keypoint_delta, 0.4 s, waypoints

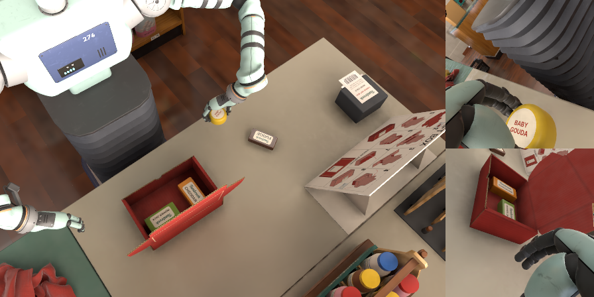R -399 982 253, 0 100 0, 100 0 2, 54, tips 13 6 104, 18 73 105, 3 73 105. L -5 1043 635, 0 100 0, 96 0 28, 50, tips 13 -8 105, 19 -72 105, 4 -71 105. Base. Camera 1123, 1 90 44, 100 -1 0

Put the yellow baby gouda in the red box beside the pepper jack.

R500500500495500500504500500t500501501i500501500m500500500 L494497490486499498513499504t501486498i498509499m500504499 B500500500
